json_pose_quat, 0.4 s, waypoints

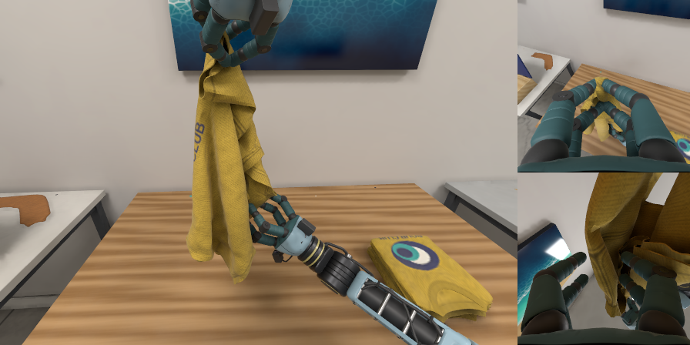R 549 32 278, 33 80 50, -93 38 0, 46, tips 19 -31 131, 19 31 131, -19 31 131, -19 -31 131. L 487 63 581, 77 39 -50, 45 -89 0, 0, tips 18 4 131, 19 -10 133, -19 -4 131, -19 5 131. Base. Head 3 27. Camera 145 4 568, 89 5 -46, 5 -100 0
{"right": {"position": [0.549, 0.032, 0.278], "rotation": [0.720, -0.278, 0.414, 0.483], "gripper": 0.046, "thumb": [0.019, -0.031, 0.131], "index": [0.019, 0.031, 0.131], "middle": [-0.019, 0.031, 0.131], "ring": [-0.019, -0.031, 0.131]}, "left": {"position": [0.487, 0.063, 0.581], "rotation": [0.117, -0.844, -0.199, -0.484], "gripper": 0.000, "thumb": [0.018, 0.004, 0.131], "index": [0.019, -0.010, 0.133], "middle": [-0.019, -0.004, 0.131], "ring": [-0.019, 0.005, 0.131]}, "base": [0.000, 0.000, 0.000], "head": [0.051, 0.472]}

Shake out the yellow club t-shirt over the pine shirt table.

{"right": {"position": [0.551, 0.037, 0.281], "rotation": [0.719, -0.278, 0.415, 0.483], "gripper": 0.041, "thumb": [0.019, -0.026, 0.131], "index": [0.019, 0.026, 0.131], "middle": [-0.019, 0.026, 0.131], "ring": [-0.019, -0.026, 0.131]}, "left": {"thumb": [0.019, -0.024, 0.113], "index": [0.019, 0.031, 0.102], "middle": [-0.019, 0.033, 0.100], "ring": [-0.019, -0.032, 0.101]}, "head": [0.051, 0.475]}
